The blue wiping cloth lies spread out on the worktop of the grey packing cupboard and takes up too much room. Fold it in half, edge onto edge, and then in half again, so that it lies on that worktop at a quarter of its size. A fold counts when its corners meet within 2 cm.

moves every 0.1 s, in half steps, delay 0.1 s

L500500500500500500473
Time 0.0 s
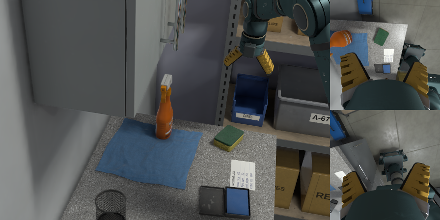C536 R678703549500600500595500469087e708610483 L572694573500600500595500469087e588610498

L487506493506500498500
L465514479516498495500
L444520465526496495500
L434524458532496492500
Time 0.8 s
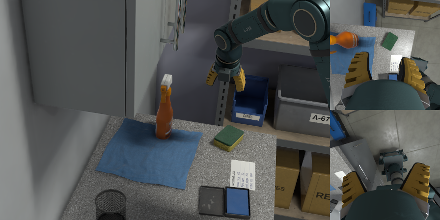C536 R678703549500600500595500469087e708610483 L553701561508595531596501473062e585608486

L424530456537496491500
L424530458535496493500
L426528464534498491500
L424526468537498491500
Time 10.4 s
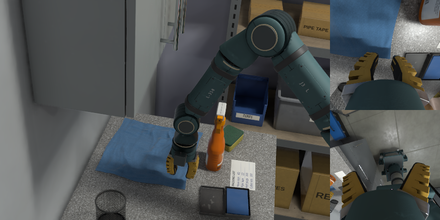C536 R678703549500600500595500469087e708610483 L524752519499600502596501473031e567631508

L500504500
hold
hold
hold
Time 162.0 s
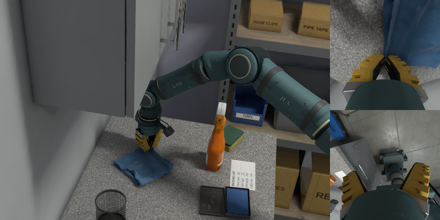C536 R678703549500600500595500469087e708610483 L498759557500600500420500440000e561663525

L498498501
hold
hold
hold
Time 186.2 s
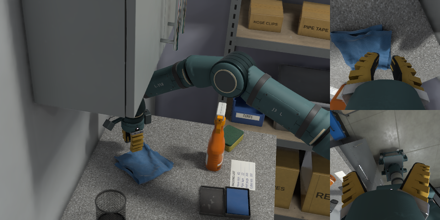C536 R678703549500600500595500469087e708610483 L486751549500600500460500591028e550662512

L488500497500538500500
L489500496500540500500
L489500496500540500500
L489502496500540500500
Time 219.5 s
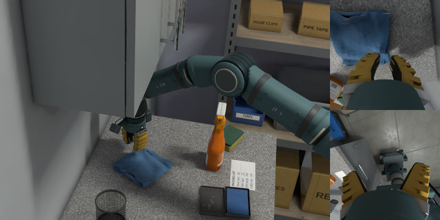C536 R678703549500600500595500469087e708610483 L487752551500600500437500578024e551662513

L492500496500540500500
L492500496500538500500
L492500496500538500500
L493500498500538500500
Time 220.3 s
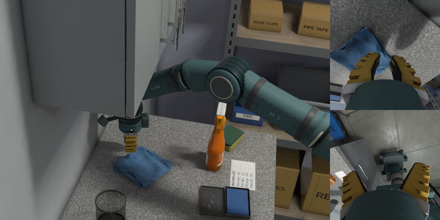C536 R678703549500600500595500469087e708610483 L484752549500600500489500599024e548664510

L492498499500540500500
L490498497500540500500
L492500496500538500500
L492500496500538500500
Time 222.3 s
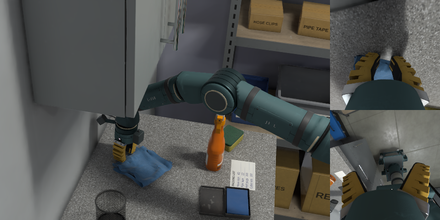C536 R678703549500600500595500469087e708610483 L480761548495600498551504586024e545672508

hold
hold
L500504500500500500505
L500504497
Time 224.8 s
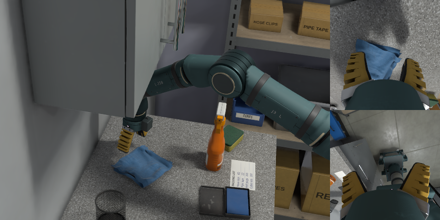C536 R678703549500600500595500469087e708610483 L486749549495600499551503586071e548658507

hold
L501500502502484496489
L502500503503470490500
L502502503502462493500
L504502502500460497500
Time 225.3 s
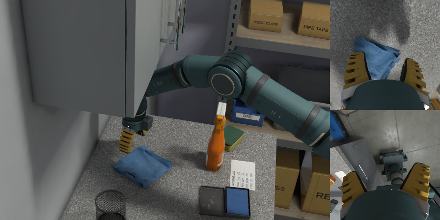C536 R678703549500600500595500469087e708610483 L487749549499600500542501591069e548659507

L504500502500460500500
L505498503500462500500
L504500502500462500500
L502500503500462500500
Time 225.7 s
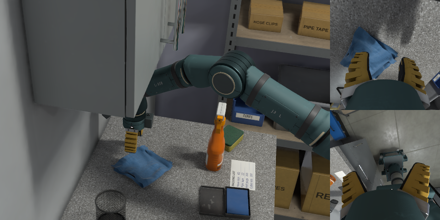C536 R678703549500600500595500469087e708610483 L487749550500600500514500599062e549659508

L504500502500462500500
L505500503500462500500
L504500502500462500500
L504502502500464500500
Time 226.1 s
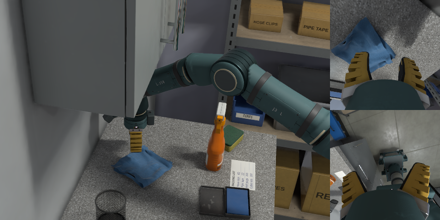C536 R678703549500600500595500469087e708610483 L488749550500600500486500599062e550659510

L504502502500462500500
L505500503500462500500
L505500503500462500500
L504500505500462500500
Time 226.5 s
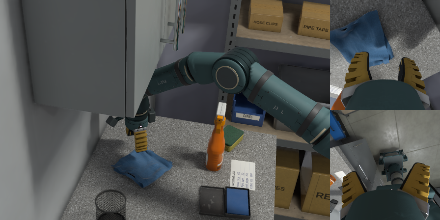C536 R678703549500600500595500469087e708610483 L489750551500600500460500592062e551659512

L502500503500462500500
L504500502500462500500
L504502502500462500500
L504500502500462500500
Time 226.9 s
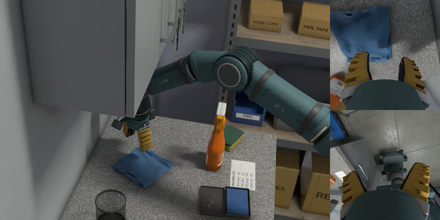C536 R678703549500600500595500469087e708610483 L490750551500600500437500577062e552658513

L504502502500462500500
L505500503500462500500
L505500503500462500500
L504500502500462500500
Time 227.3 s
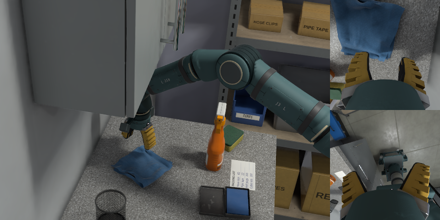C536 R678703549500600500595500469087e708610483 L491750552500600500418500557062e554658515

L504502502500462500500
L504502505500462500500
L502500503500462500500
L504500502500462500500
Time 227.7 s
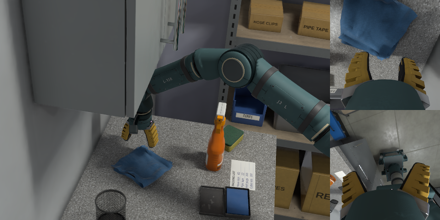C536 R678703549500600500595500469087e708610483 L492750553500600500405500532062e555658517

L504500502500462500500
L505500503500462500500
L504500502500462500500
L505502503500462500500
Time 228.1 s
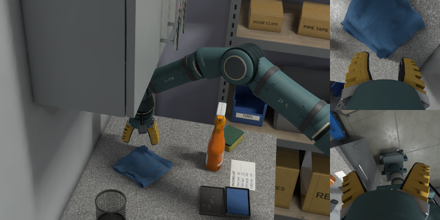C536 R678703549500600500595500469087e708610483 L493750553500600500400500505062e557658518

L504502502500462500500
L504502502500462500500
L504500502500462500500e500500503
L505500503500462500500
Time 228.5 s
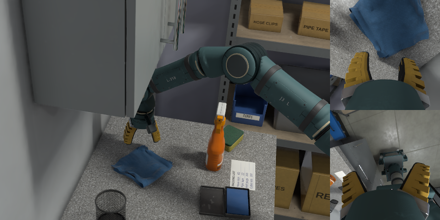C536 R678703549500600500595500469087e708610483 L493750554500600500403500478062e558658520

L504500502500462500500
L505500503500462500500
L502500503500462500500
L504500505500462500500
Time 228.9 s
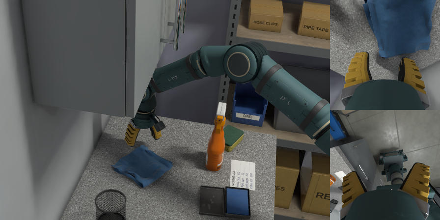C536 R678703549500600500595500469087e708610483 L494750554500600500412500452062e559658521

L504502502500462500500
L505502503500462500500
L509500505500468500500
L516500510500476500500
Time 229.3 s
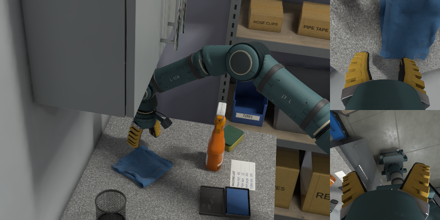C536 R678703549500600500595500469087e708610483 L495750555500600500429500430062e561658523

L511500507
L504500502500496500500
hold
hold
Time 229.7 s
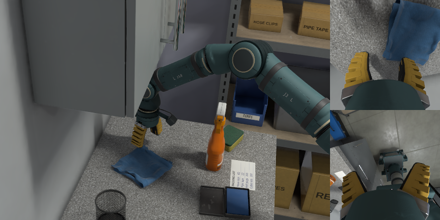C536 R678703549500600500595500469087e708610483 L497750556500600500437500422062e562658524

L508506491500502500474
L515512480500506500500
L520518471500508500500
L522522470500508500500
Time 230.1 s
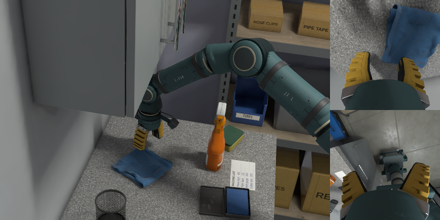C536 R678703549500600500595500469087e708610483 L499752553500600500435500424051e563656524

L517528476
L508530488
L503528495
L502520499
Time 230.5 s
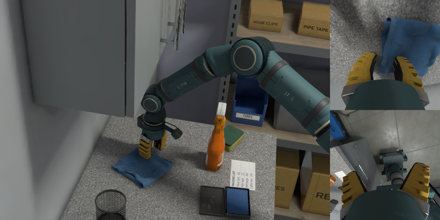C536 R678703549500600500595500469087e708610483 L502758549500600500433500426038e563655523

L502510499
L500504500
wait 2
L500500500500500500480
hold
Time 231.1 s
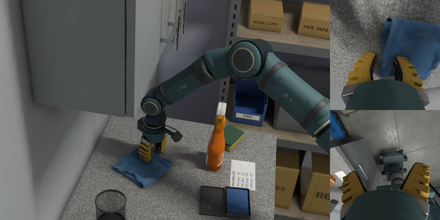C536 R678703549500600500595500469087e708610483 L502760549500600500433500426038e562657524

hold
hold
hold
hold
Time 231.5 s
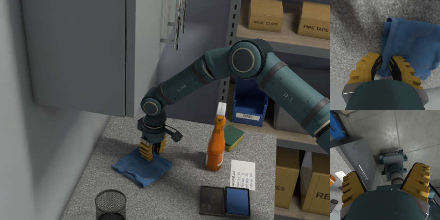C536 R678703549500600500595500469087e708610483 L502760549500600500433500426020e562657524

L500500500500500500480
hold
hold
hold
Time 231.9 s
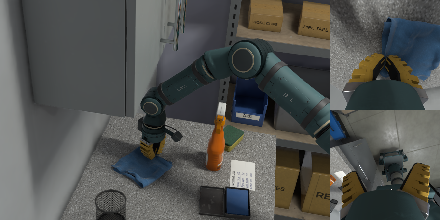C536 R678703549500600500595500469087e708610483 L502760549500600500433500426001e562657524

L500498500
L497494500500496500500
L496490501500492500500
L491488502500490500500
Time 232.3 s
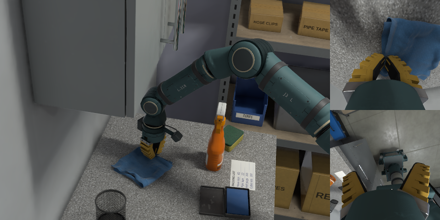C536 R678703549500600500595500469087e708610483 L502759549500600500434500425001e562657524

L488490501500490500500
L486492501500490500500
L486496501500490500500
L486498501500490500500
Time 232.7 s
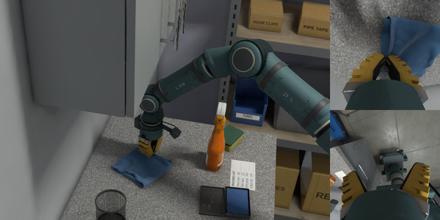C536 R678703549500600500595500469087e708610483 L500757549500600500439500420001e562657524

L486498501500492500500
hold
L497500500500498500500
hold
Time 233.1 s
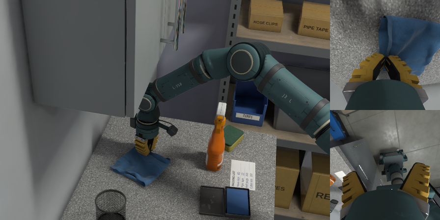C536 R678703549500600500595500469087e708610483 L497757550500600500444500417001e561659524

hold
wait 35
L500498500
L500490497506500508500
L502480493511500517500
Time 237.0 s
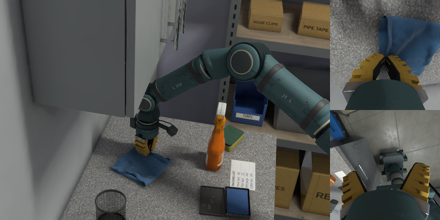C536 R678703549500600500595500469087e708610483 L497757550500600500444500417001e561659524

L504470489517500525500
L506466488520500528500
L505466483522500531500
L505468483519500531500
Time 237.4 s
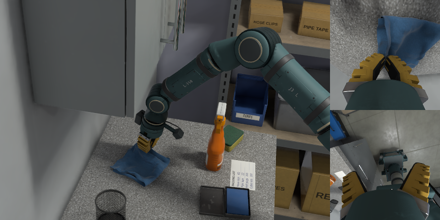C536 R678703549500600500595500469087e708610483 L498751547482598513444500417001e564647520

L505468481519500531500
L506470485520500528500
L503474485517500525500
L501480489512500518500
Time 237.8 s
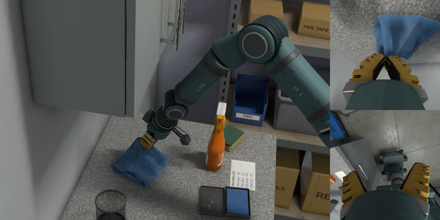C536 R678703549500600500595500469087e708610483 L499744544462589526444500417001e563635508

L501488494506500511500
hold
hold
L500500500
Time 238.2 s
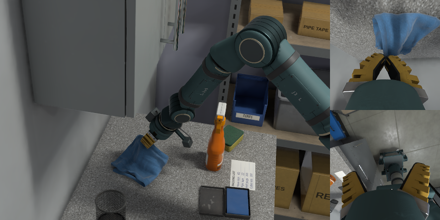C536 R678703549500600500595500469087e708610483 L500742543456585529444500417001e560632499

hold
hold
hold
hold
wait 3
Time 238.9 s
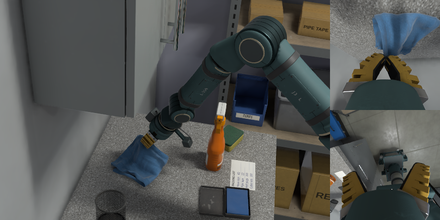C536 R678703549500600500595500469087e708610483 L500742543456585529444500417001e560632499

hold
L492508503498498494500
L486512511493498488500
L479516519490498485500
L479516522489498483500
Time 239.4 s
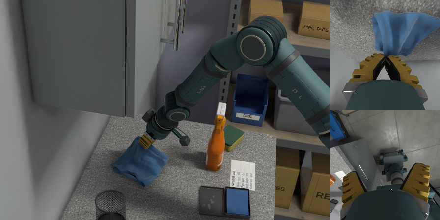C536 R678703549500600500595500469087e708610483 L498744544461588526445500417001e561634504

L480520516488498482500
L481520515486498483500
L483524514486498483500
L486524514489498483500
